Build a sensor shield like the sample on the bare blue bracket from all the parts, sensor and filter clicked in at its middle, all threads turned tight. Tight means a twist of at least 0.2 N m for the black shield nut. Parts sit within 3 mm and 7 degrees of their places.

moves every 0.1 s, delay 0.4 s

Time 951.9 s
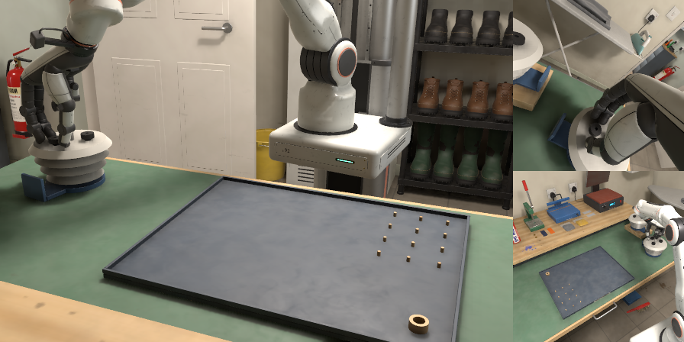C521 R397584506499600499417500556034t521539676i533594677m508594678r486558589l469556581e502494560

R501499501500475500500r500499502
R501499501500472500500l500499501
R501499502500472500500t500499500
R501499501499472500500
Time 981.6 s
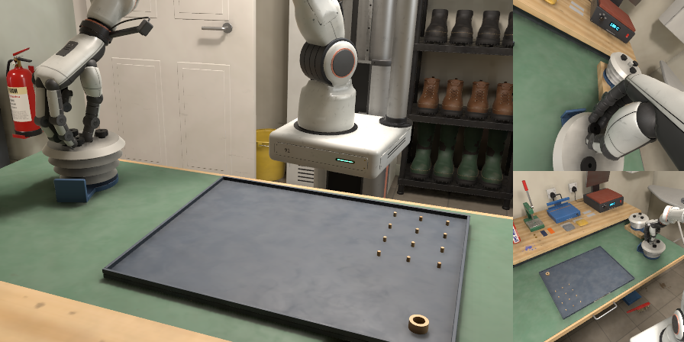C521 R409584505501600500431501427018t521544677i534583679m509583679r486557593l470556584e511482580

Rt503532489i497487494m499486493r500500496
Ri497486495m499487494r500500496l501501496
Rr500500496
Ri497486495r500501496l501501497
Rr500501496l500501497
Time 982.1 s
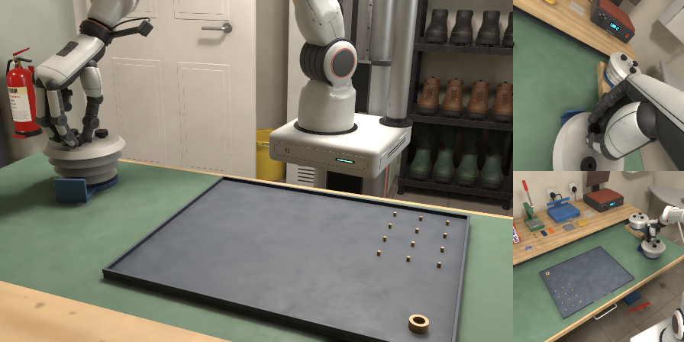C521 R409584505501600500431501427014t522546676i534581678m509581677r486557590l470556581e511482580

hold
Rr499501496l500501497
hold
Rr499501497l500501497
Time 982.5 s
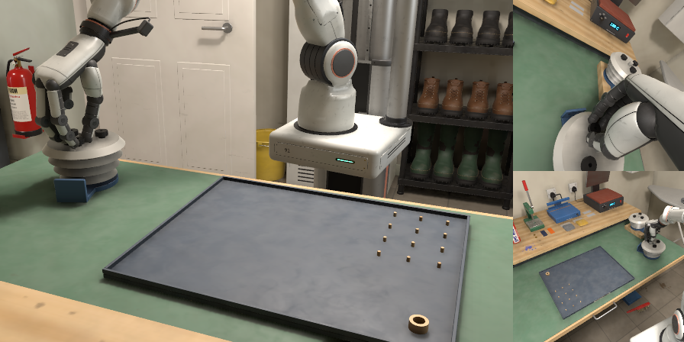C521 R409584505501600500431501427013t522546676i534581678m508581677r486557586l470557577e511482580

hold
Rr500502498l500501498
hold
hold
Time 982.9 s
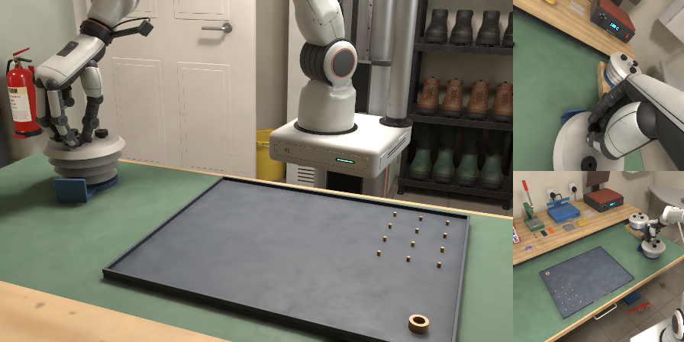C521 R409584505501600500431501427013t522546676i534581678m508581677r486558582l470558574e511482580

R500500500500503500500
R500499500500509500500
R500499501500514500500
R500499501500516501500
R500499501500516501500
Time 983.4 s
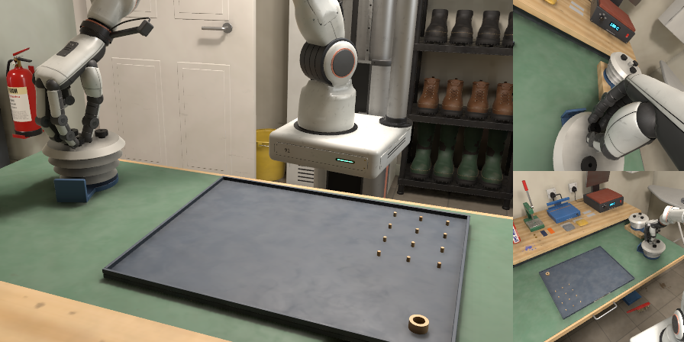C521 R409584505501600500430501429013t521547676i534581678m508581677r486560579l469559572e511482580

R500499501500515500500
R499499501500515500500
R500499501500516500500
R500499502500516500500t510529490i497487495m500486494r499501500
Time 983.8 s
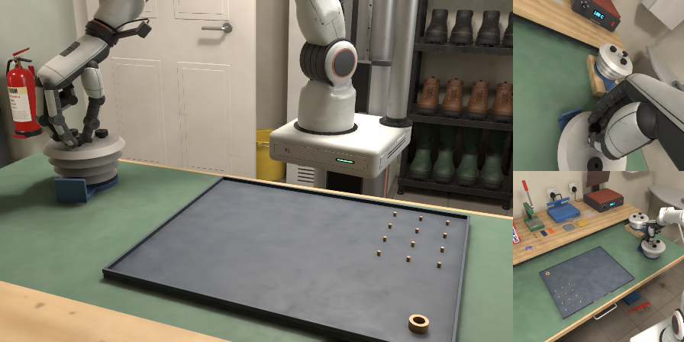C521 R409584505501600499416501446012t518547676i534580678m508582678r486560579l469559572e514481579

R500499502500516500500
R501499502500516500500t513528490m500484493
R502499501500516500500
R502499501500514500500t516528491
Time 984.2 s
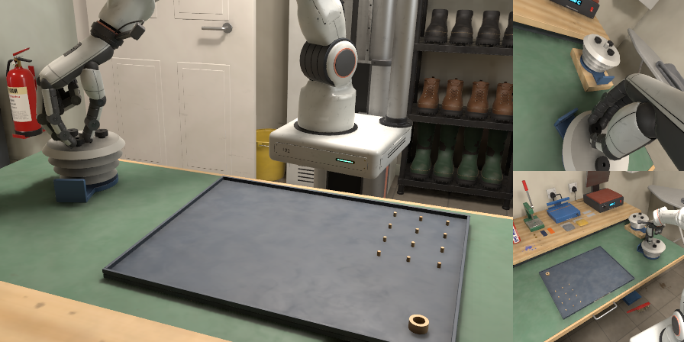C521 R409584504501600498406501466012t514548675i534579677m508583678r486560579l469559572e516481578

R502500501500510500500t517528491m499484493
R501500501500508500500
R501499501500498500500t520528491i496488495m499482493
Rm498480492
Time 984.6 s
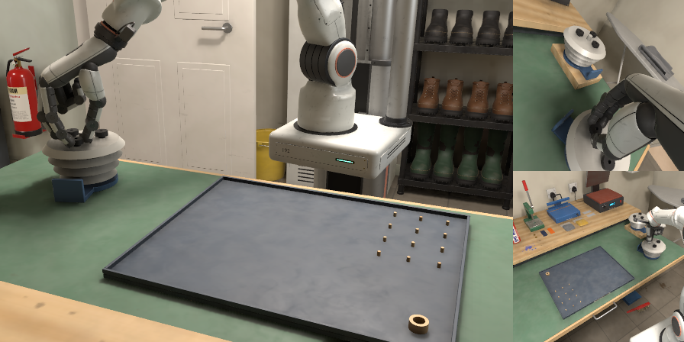C521 R409584505500600497401499487012t512549675i534578677m509585678r485561580l469559572e516481576

Rt521528490i496487494
hold
Rt522529490
Rt513516496i498493497m500489496
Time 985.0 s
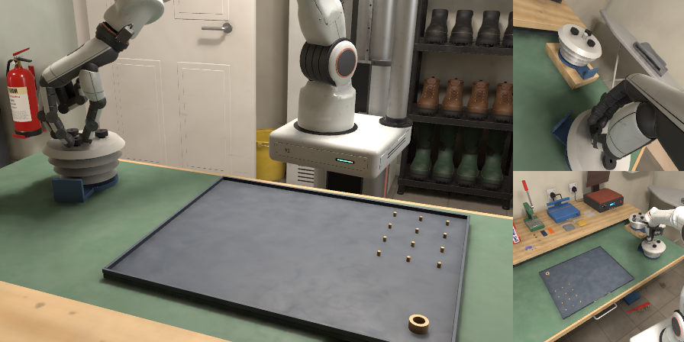C521 R409584505499600498401499486012t512549675i534579677m509586679r485561580l469559572e516481576

Rt501502500i500499500m500499500
R501498501t500499500i500501500m500501500
Rt500498500i500502500m500501500
Rt501498500i499502500m500502500
Rt501498500i500502500m500502500
Rt504493500i500511500m500507499r500498503l500499502
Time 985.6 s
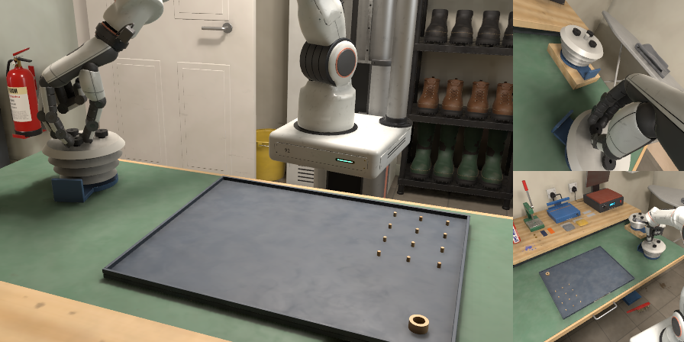C521 R409584504499600498401499487014t511547676i534580678m508587679r485561580l469559572e516481576

Rt507493501i500514500m501507499r501495505l501497507
Rt507495501m501504499r500498509l501498505
Rt505498501i499504501r500499506l501498508
Rt503500500r500499505
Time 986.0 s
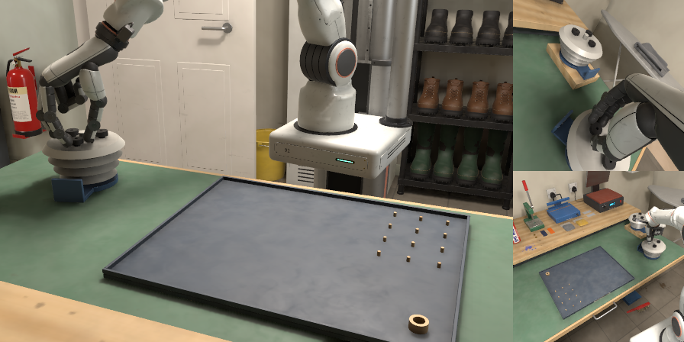C521 R409584505499600497401499487022t513544676i534584678m508590679r485560580l469559572e516481576

Rt502500500i500498500r500500503l501499506
R501494501r500500503l501500503
R501486501500502500500r500500503
R502479503500508500500r500500503
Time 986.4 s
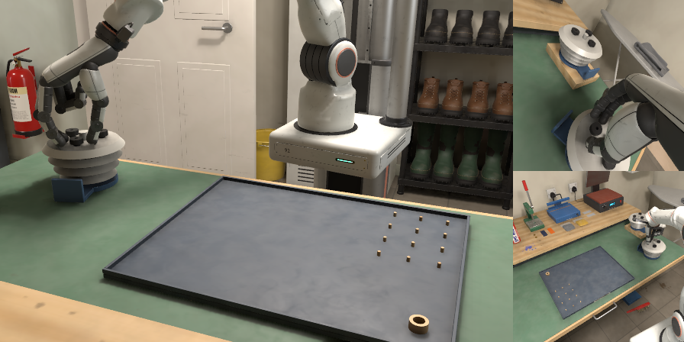C521 R409584505499600497401499488035t520539677i534595678m509595678r486557589l469556581e516481576

R505479508500516499500
R507485513501521499500
R510493517501523499500
R511500518501524499500
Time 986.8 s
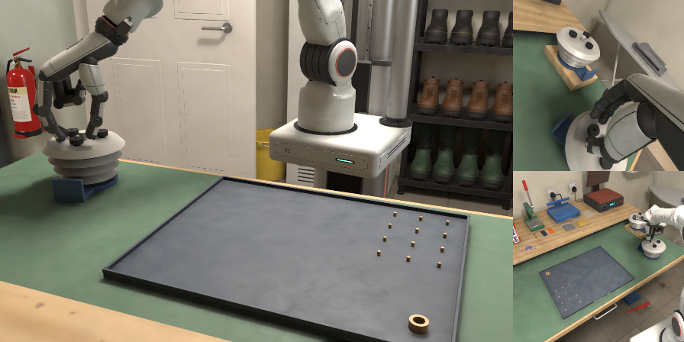C521 R409579505499600497400499493034t521539676i534594678m509594678r486556593l470556584e518480577

R511503518502525499500
R509504516502524499500
R508504515502524499500
R508503513502521499500
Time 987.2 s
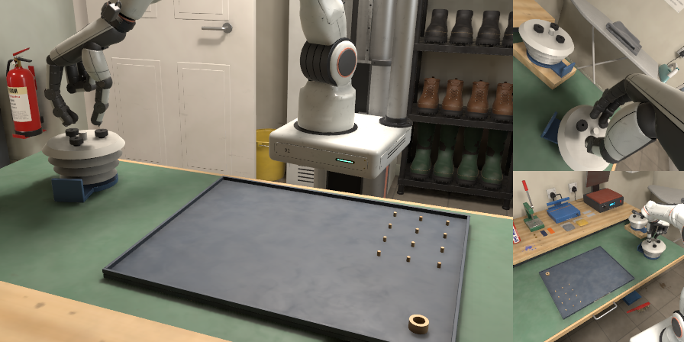C521 R413575512500600497404500527034t521539676i534594678m509594678r486557594l470556584e520480576

R507503510502516499500
R504502507501510499500
hold
hold
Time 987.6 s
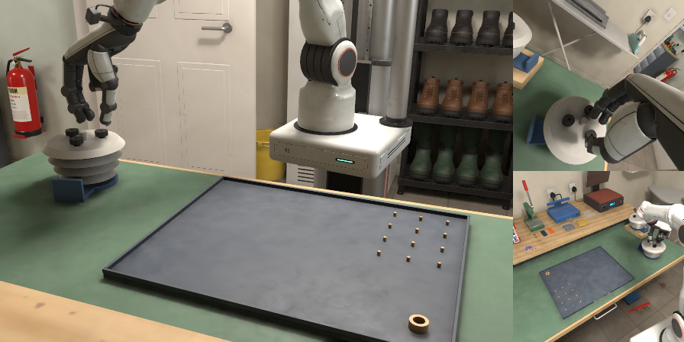C521 R416577518499600499419500558034t521539676i534594678m509594678r486557594l470556584e518481573

hold
R500505499501502499500
R500512498501503499500
R500515498500502500500
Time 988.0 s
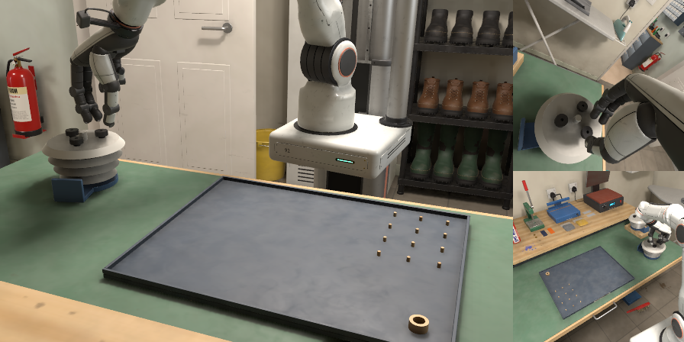C521 R417577519500600499424500565034t521539676i534594678m509594678r486557594l470556584e516482571

R501513500
R501507501
R501502501500500500500
hold
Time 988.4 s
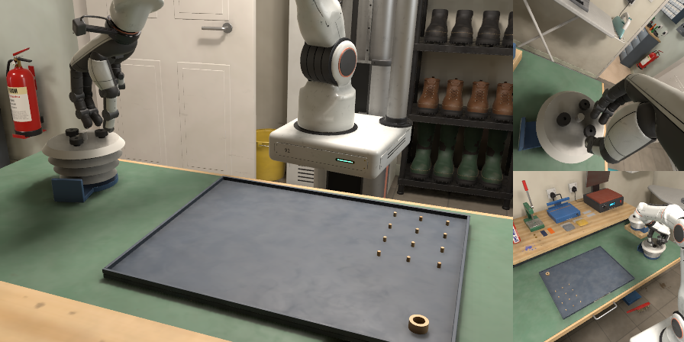C521 R417582519501600500426501567034t521539676i534594678m509594678r486557594l470556584e514484569

hold
hold
hold
hold
R500500501
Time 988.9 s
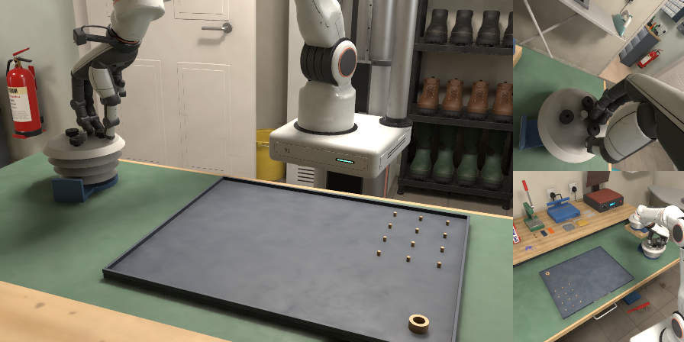C521 R417584519501600500426500567034t521539676i534594678m509594678r486557594l470556584e514484569

hold
hold
Rt500502500i500498500m500497500
R501500501t500505500i500495500m500495500
Rm500495500
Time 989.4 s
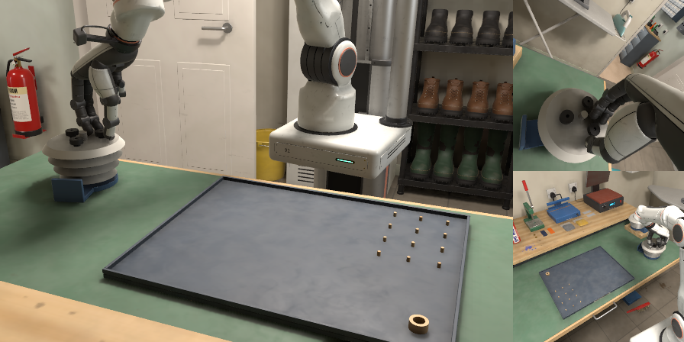C521 R417584519501600500426501567034t521539676i534594678m509594678r486557594l470556584e514484568

Rt500505500i500495500m500495500
Rt500504500i500495500m500495500
Rt500505500i500495500m500495500
Rt501500500i500495500m500495500
Ri500495500m500495500
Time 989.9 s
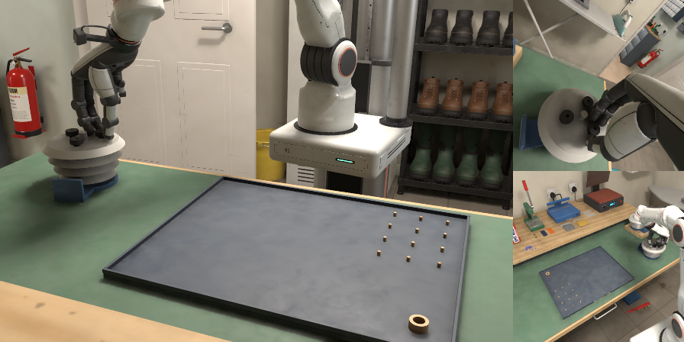C521 R417584519501600500426501567025t521542677i534589678m509589678r486557594l470556584e514484569

Ri499500500m500495500
Rm500495500
Rt500503500i499498500m500499500
Rt501514497i499492498m500495497r500501498l500500499
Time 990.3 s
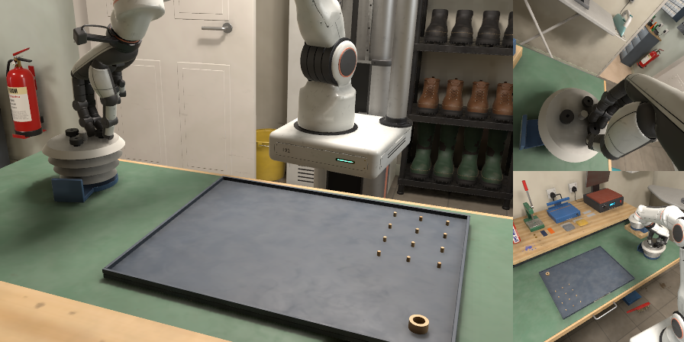C521 R417584519501600500426501567019t521543677i534583678m509582678r486557594l470556584e514484569

Rt502525493i498487496m499491495r500500496l500500496
Rt503532489i498484494m499486493r500500496l501500496
Rr500500496l501501496
Rt504531489i497484494m499486493r500500496l501501496
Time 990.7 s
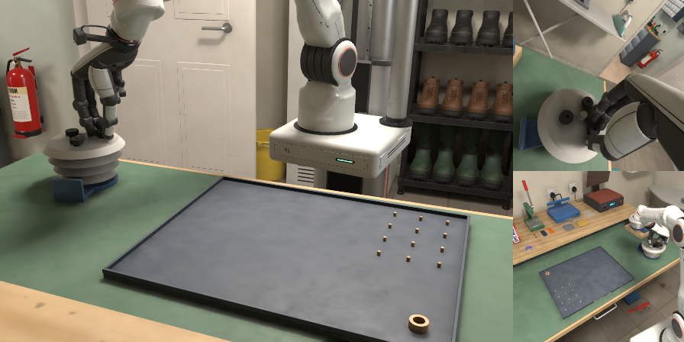C521 R417584519501600500426501567017t521543677i533583679m509580678r486557593l470556584e514484569

Rr500501496
Rr500501496l500501497
Rr500501496l500501497
R500500501500502500500
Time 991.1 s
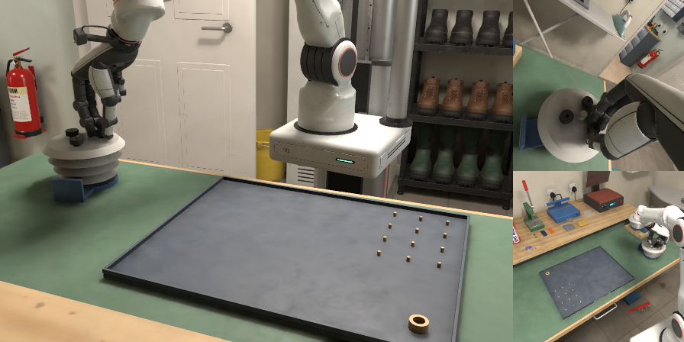C521 R417584519501600500426500567014t521545677i535581678m509579678r486557588l470557579e514484569

R500500501500507500500r499501496l500501497
R500500501500513500500
R501500501500516500500
R501500501500517500500t507531489r500502499l500501499
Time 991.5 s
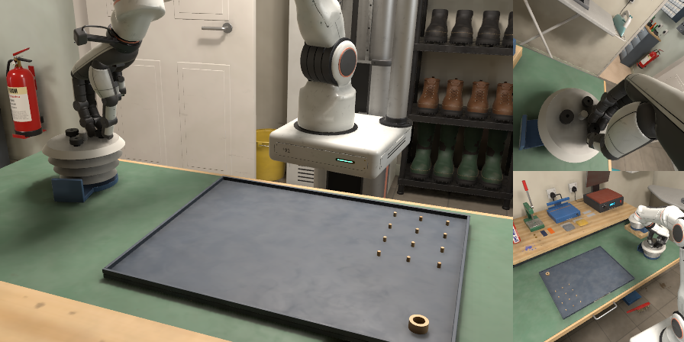C521 R417584519501600500427500568014t521545677i534582678m509579678r486558583l470558575e514484568

R501500502500517499500
R501500501500516499500
R501500501500517500500t510530490m499484493r499502499
R501499501500517500500
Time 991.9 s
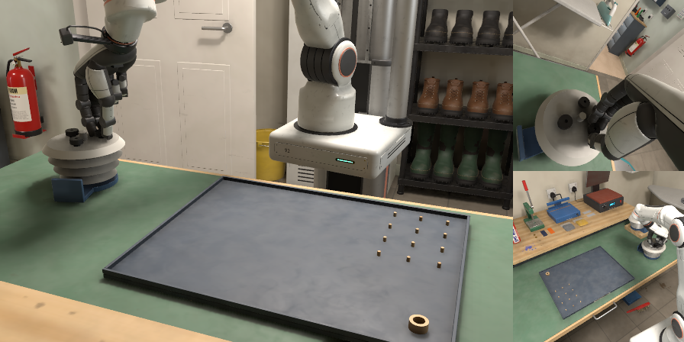C521 R417584519500600500443500582014t517545676i534581678m509581678r486559580l469559573e510488564

R500499501500517500500t513530490i496485494
R500500501500517500500
R500500502500517500500
R500500502500517499500t515530489i496484494
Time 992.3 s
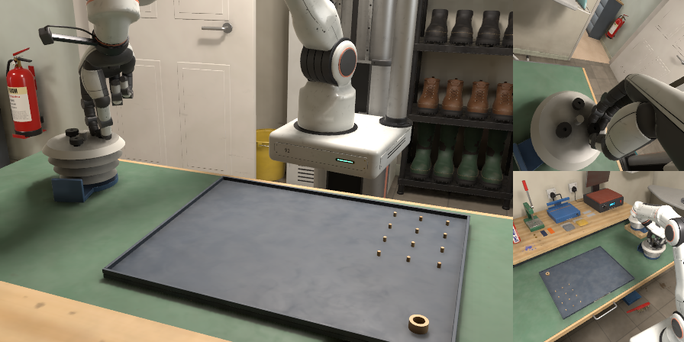C521 R418584519500600500465500594012t516546676i534581678m509579678r485561580l469560572e505492560

R500500502500517499500
R501500501499516500500t517531489
R501500501499510500500
R501500501500504500500t518531489
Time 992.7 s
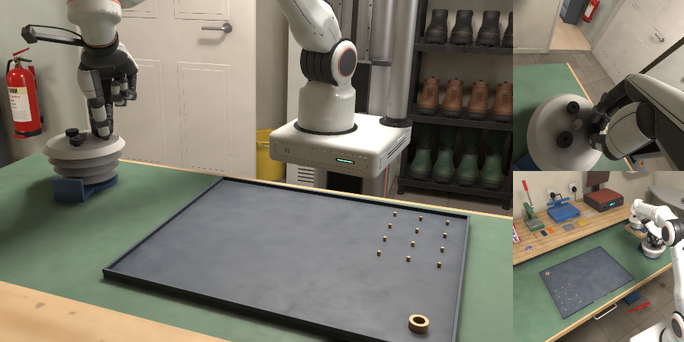C521 R418584519500600500488500599012t514546676i534580678m509579678r485561579l469560572e500498556

hold
hold
R501500502t506516496i498492498m499492497
R501499502t499500500i500499500m500499500
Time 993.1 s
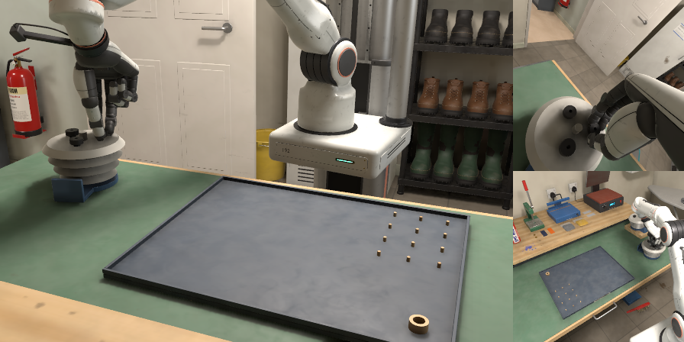C521 R417584519499600500502500600013t519545676i534579678m509579678r485561579l469560572e497501555

Rt499499500i500501500m500501500
Rt500499500i500502500m500502500
Rt501499499i500503499m500502499
Rt501498500i500503500m500503500
Rt501493500i500512500m500511500r500497504l501497503
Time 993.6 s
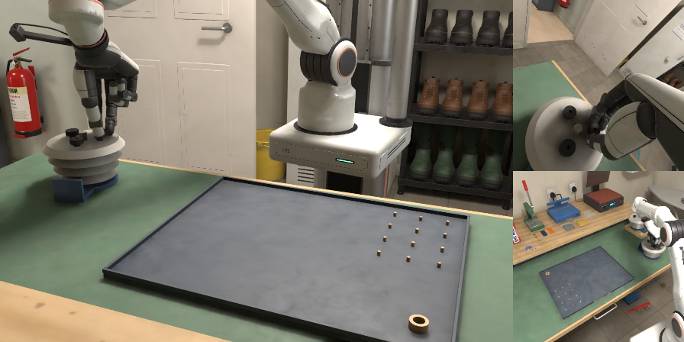C521 R417584519500600500503500600016t519543677i535580678m509580678r485561579l469560572e497501555

Rt502492500i499512500m500512500r501496505l500498504
Rt502492500i500510500r500498509l501497508
Rt502497500i499503500r500499506l501500505
Rt501503500l501500503
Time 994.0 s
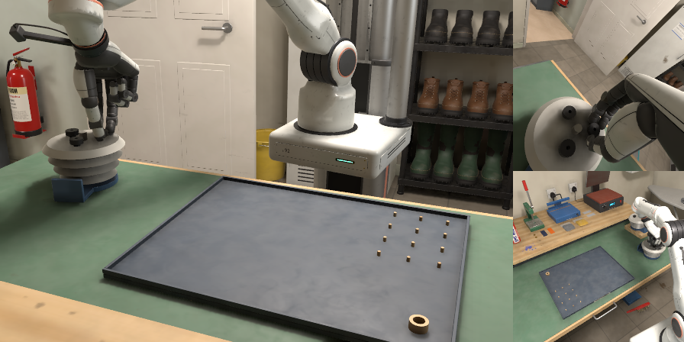C521 R418584519500600500503500600023t519540677i534585678m509585678r485560580l469559573e497501555

Rt500505500r500500503l501500502
R501494500500499500500t500503500r500500505l501499505
R501486500500496500500t500507499i500497499m500497499r500500503l501499503
R500483501500489500500t501511498i500494499m500495499r500501497l501500497
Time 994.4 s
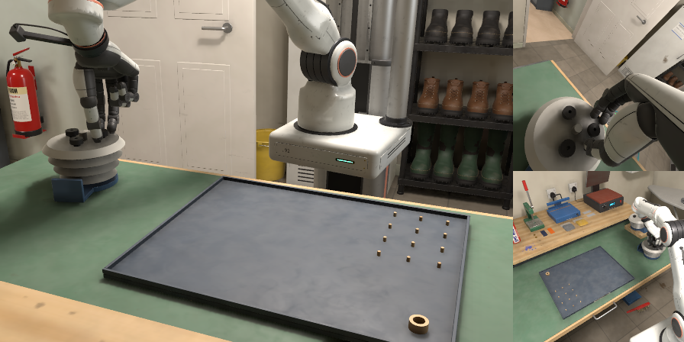C521 R418584519500600500503500600039t521534677i534595678m509594678r486557589l469557580e497501555

R499486501500480500500t500501500i501500500m500501500r500500501l500500501
R498491501500474500500i500502501
R497492500500472500500r500500503l500500503
R495493500500471501500r500500501
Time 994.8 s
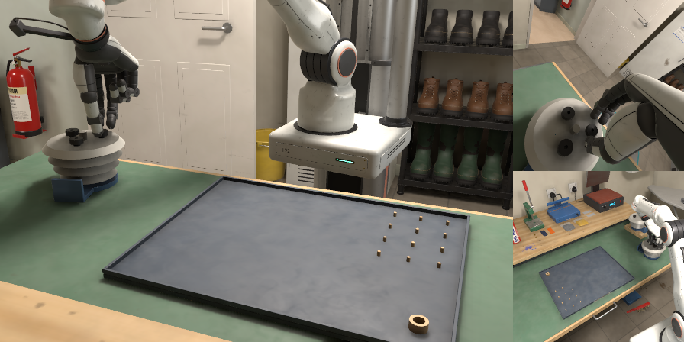C521 R417579519500600500495500600028t522542676i533592677m509592677r486558591l470556583e499498556

R493495501500471501500
R493497501500472501500
R493498501499472501500
R494498501499471501500
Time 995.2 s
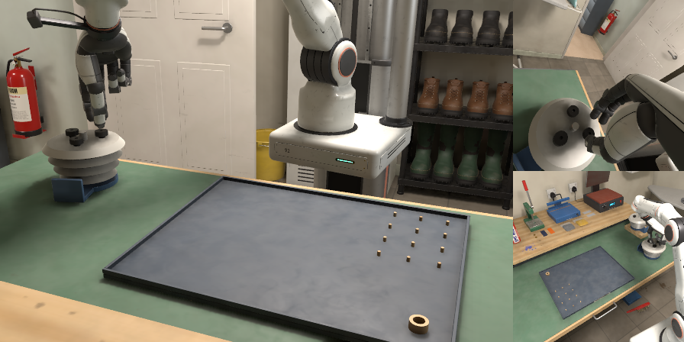C521 R416576519501600500456500590033t521539676i533594678m509595678r486558593l470556584e507490562

R495498501499472501500
R495499501499472501500
R495499502499472501500
R495499501499471501500
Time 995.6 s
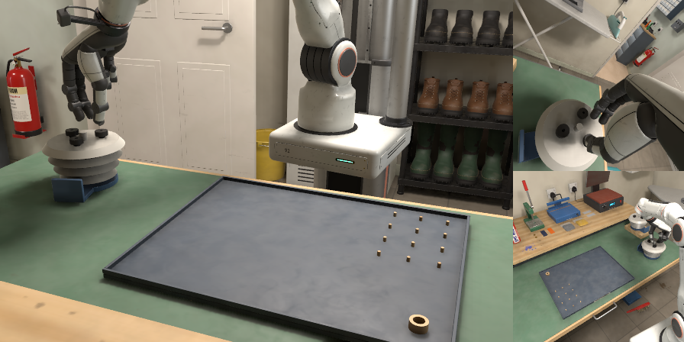C521 R412576519501600500422501563033t521539676i533594678m509595678r486557593l470556584e514484570

R495499501499472501500
R495499501499472501500
R495499502499472501500
R495499502499474500500
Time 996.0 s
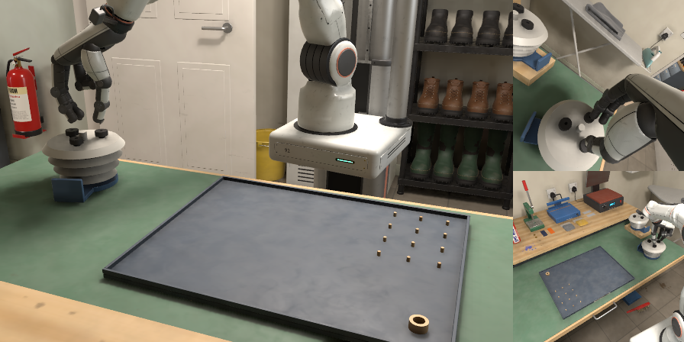C521 R410576519501600501403501524033t521539676i533594678m509595678r486557593l470556584e519479578

R496499502498476500500
R495499501498478501500
R496500501499479501500
R496500501499480500500
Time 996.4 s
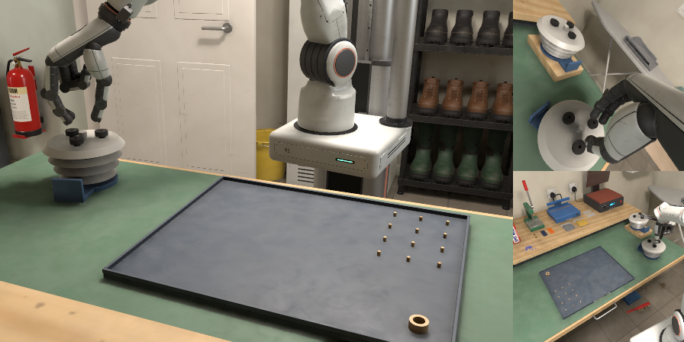C521 R408577519501600502402501482033t521539676i533594678m509595678r486557593l470556584e521478583

R496500502499480500500
R495500502499480500500
R496500501499479499500
R496500500498478499500
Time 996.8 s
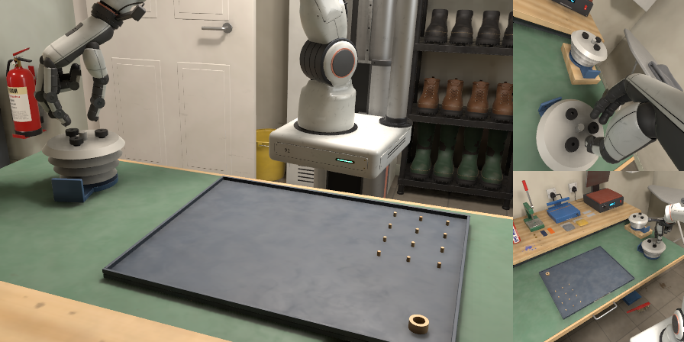C521 R406577519500600501413501452033t521539676i533594678m509595678r486557593l470556584e519478585

R495500500498476500500
R495501501499474500500
R495500501499473499500
R495500501499475499500
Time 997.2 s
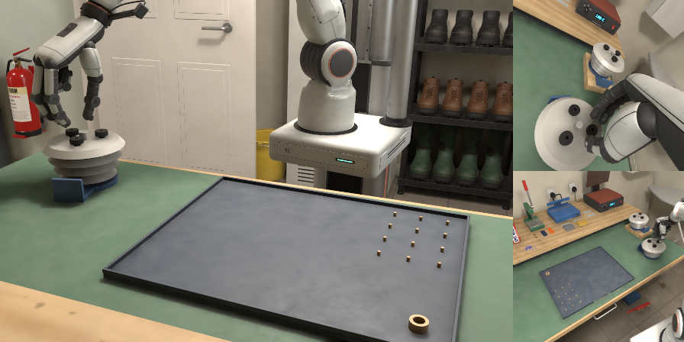C521 R404577519500600501433501426033t521539676i533594678m509595678r486557593l470556584e513480585

R496500501499480499500
R498501501499487499500
R500500500499494499500
hold
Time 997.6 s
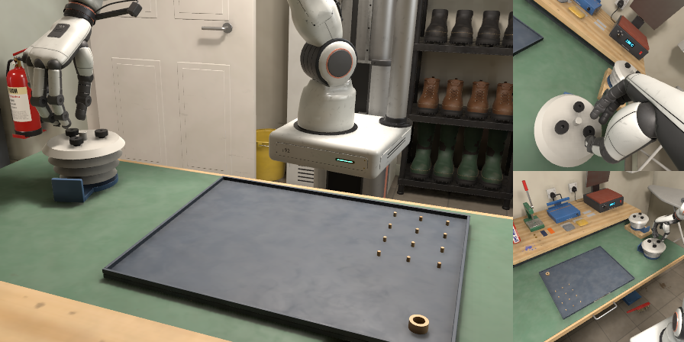C521 R401577519499600501466501406033t521539676i533594678m509595678r486557593l470556584e503485584

hold
hold
R502506500500499500500
R504512499
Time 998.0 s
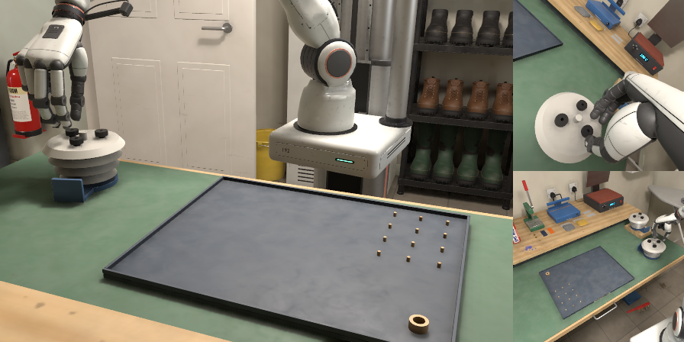C521 R401577519500600500477500403033t521539676i533594678m509595678r486557593l470556584e499487584

R504514499
R502511500500500500500
R501507501
hold
R501499501500500500500
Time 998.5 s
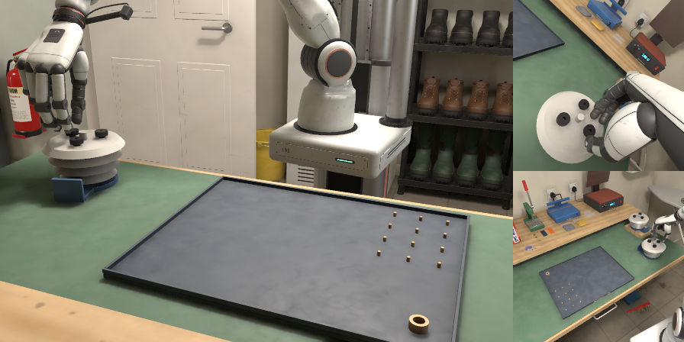C521 R402581519500600500478500402033t521539676i533594678m509595678r486557593l470556584e498488583

hold
hold
hold
R501500500i501501500
hold
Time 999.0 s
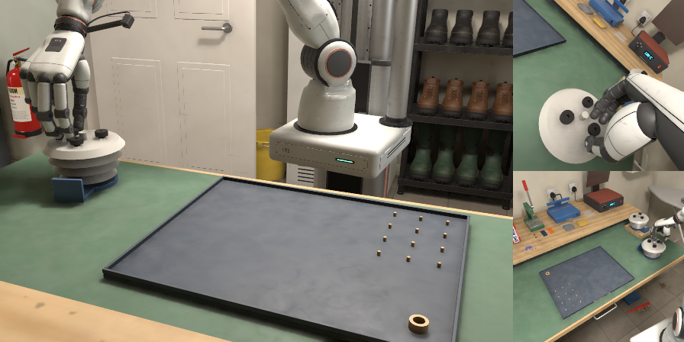C521 R402584519500600500478500402034t522539676i534594678m509595678r486557593l470556584e497488583

hold
Rt500504500i500495500m500496500
R502499500
Rt500504500i499494500m500496500
Rt499500500i500494500m500496500
Rt500499500i500495500m500496500
Ri500494500m500496500
Ri500494500m500496500
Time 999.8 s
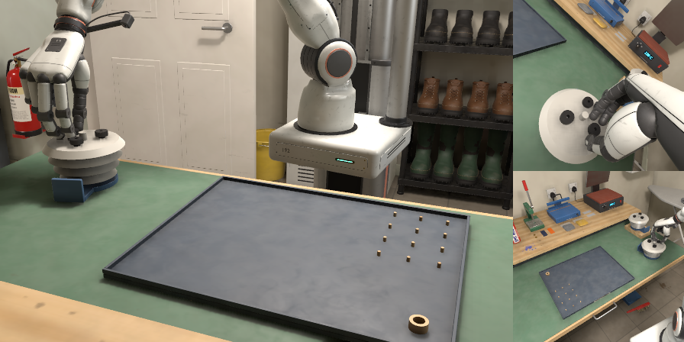C521 R402584519501600500478501402027t521542677i534589678m509591678r486557593l470556584e497488583

Ri500494500m500496500
Ri500496500m500495500
Ri499500499m500495500
Rm500495500
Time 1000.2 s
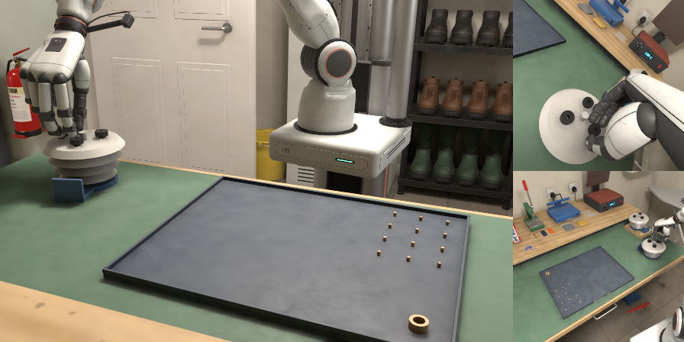C521 R402584519501600500478500402022t521541677i534583678m509586678r486557593l470556584e497488583

R501500501t501506499i499495499m500498499
Rt502517496i498489497m499494496r500500497l501500498
Rt503527492i497484495m499489494r500500496l501500496
Rt503530490i497483494m499487494r500500496
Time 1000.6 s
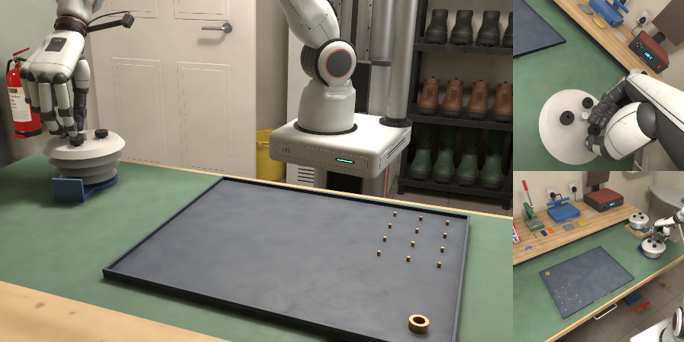C521 R402584519500600500478500402020t521540677i534582678m509581678r486557593l470556584e497488583

Rt503530490i497483494r500500496l501501496
R501500501500501500500r500500496l501501496
R501500500500506500500m499487494r500501496
R500499500501512500500r500501496l500501497
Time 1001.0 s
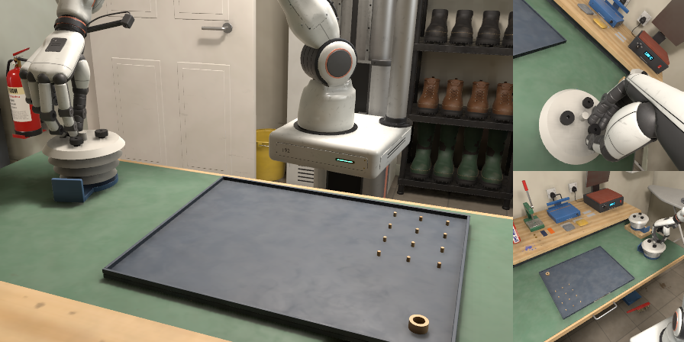C521 R402584519501600500478500402015t521543676i534579678m509580677r486557590l470556581e497488583

R500499501501515500500r500501496l500501497
R500499501500516501500t505527492i496487495m500488495r500501496l500501497
R500499501500516501500t506522494i497489496m500490496r499501496l500501497
R500499501500516500500t507526492i497488495m500488494r499501497
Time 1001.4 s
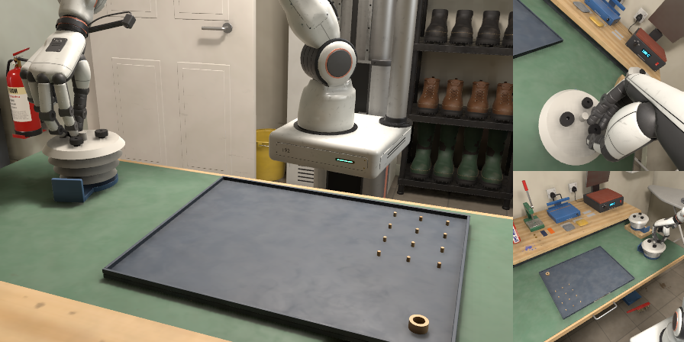C521 R402584519501600500470501405014t519543676i535577678m508581677r486558585l470557577e499487583

R501499501501516500500t508528491i496486495m499486493r499502498l500501498
R501499501501516501500t509530490i496486494m499484492
R501499501500515501500r500502499
R501499501500516500500
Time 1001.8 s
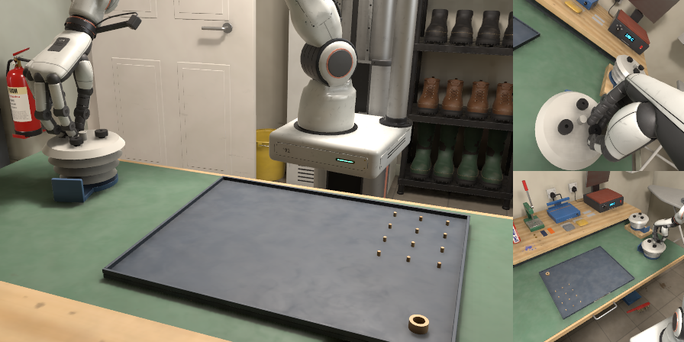C521 R402584518502600500448501414014t517544676i534577678m509582678r486559580l469559573e505484584

R501498501501516500500i497488495
R501498501501516500500
R501498501500515500500t510528491m499482492
R501498500500516500500
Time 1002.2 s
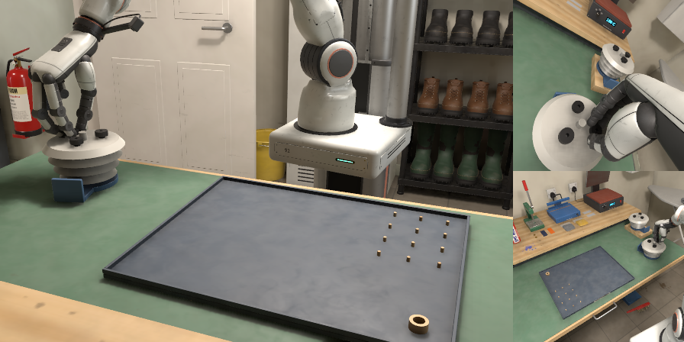C521 R402584518502600499430501429013t518545676i534575677m509583678r486561579l469559572e509482584

R501499500501516500500t513528491
R501499500501515500500
R501499501500512500500
R501499501500508500500t516528490m498481491
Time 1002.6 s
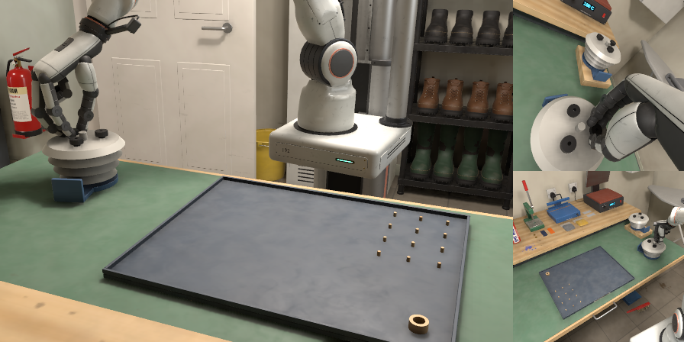C521 R402584518502600499415501447012t515545676i534574677m509583678r486561579l469559572e513481583

R501499501500506500500
R501499501500506500500
R501499501500499500500t517528490
hold
